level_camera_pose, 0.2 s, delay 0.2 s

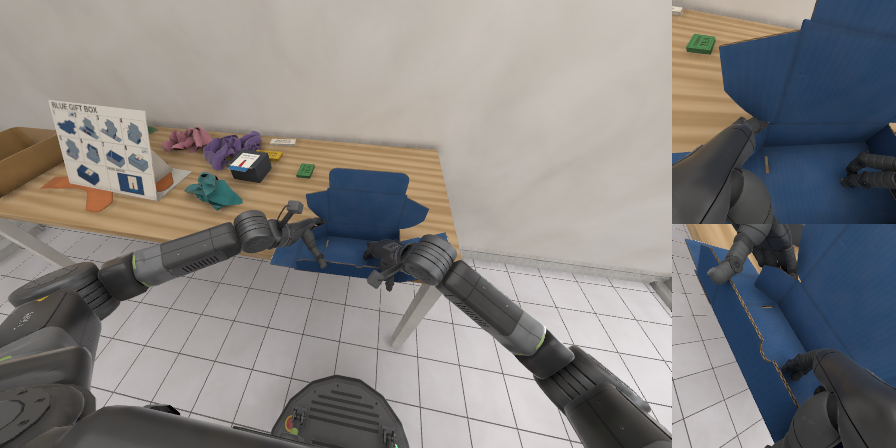R 112 543 315, 1 100 1, -42 0 91, 91, tips 15 -5 125, 24 102 125, 6 100 124, -10 41 66, -22 39 60. L -25 509 375, 70 70 -17, -4 -20 -98, 96, tips 15 32 109, 19 -129 107, 3 -129 110, -13 -125 110, -31 -125 83. Base. Head 10 45. Camera 1359, -1 74 67, 100 1 0
R528636329501600501458500591091t500500500i500500500m500500500r500500500l500500500 L494627344570570483496480402096t500500500i500500500m500500500r500500500l500500500 B500500500 E500500

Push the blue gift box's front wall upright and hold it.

R528626327502600495458505591090t500498500i500498500m501499504l500500499 L495628344569570482495480402096t499498502i502503502m501504502r500502501 E499500
